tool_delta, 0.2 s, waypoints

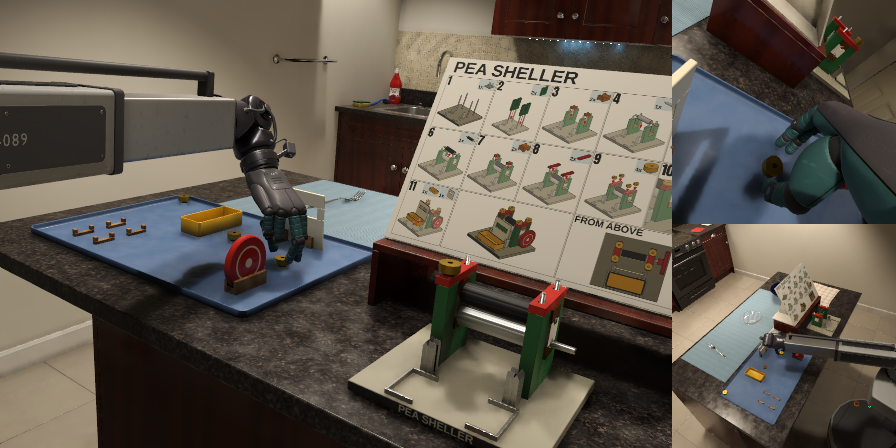R -64 347 983, -2 100 1, 65 2 -76, 40, tips 15 20 122, 24 75 123, 7 75 123, -8 31 78, -19 33 70. Base. Camera 381, 2 29 96, 100 -7 0

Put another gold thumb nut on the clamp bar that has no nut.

R500500514500500500501t500500500i500500500m500499500r500500500l500500500
